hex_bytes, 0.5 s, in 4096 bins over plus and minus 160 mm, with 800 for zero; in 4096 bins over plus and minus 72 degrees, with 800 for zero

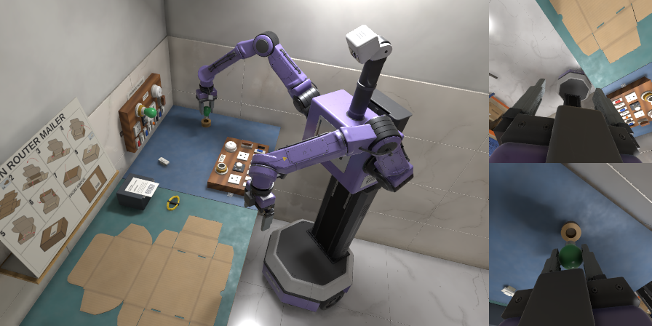R -116 1060 1473, 0 100 0, 89 0 45, 43. L 106 888 690, 0 100 0, -50 0 87, 94. Base. Camera 1162, 5 69 72, 100 -7 0

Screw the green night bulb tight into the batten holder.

2C469773C7FE7FC5ED993800800800800800800000800800800
